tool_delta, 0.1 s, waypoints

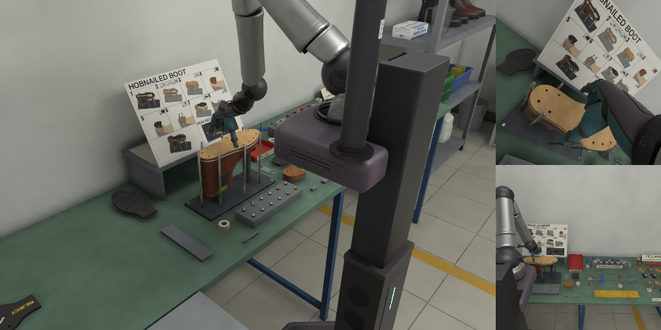R -84 603 1244, -5 100 4, -73 -6 68, 72, tips 15 -12 123, 15 106 124, 6 43 75, -10 40 66, -21 39 60. Base. Camera 846, 0 49 87, 100 0 0

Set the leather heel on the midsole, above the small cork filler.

R488496499500500500489t500510502i500490502m500500501r500500499l500500499 B500500500
